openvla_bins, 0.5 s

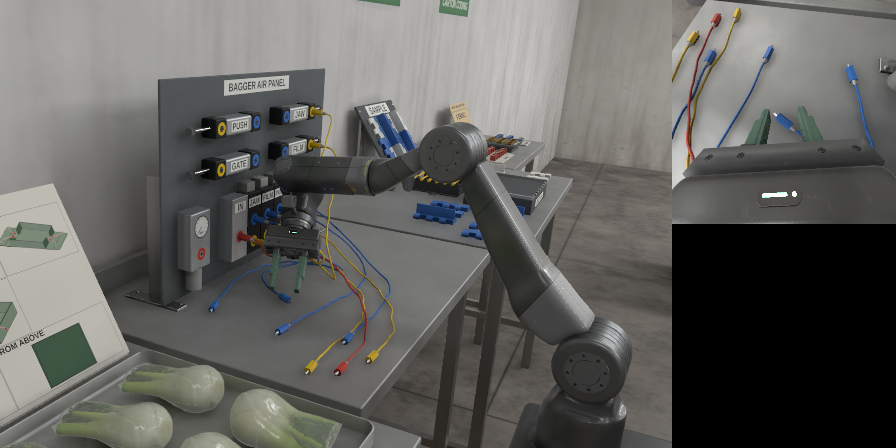R -102 122 1313, -13 88 -46, -99 -10 10, 39. Base. Camera 538, 6 -95 -29

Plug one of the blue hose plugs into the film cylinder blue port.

128 140 132 128 125 127 91 128 128 128
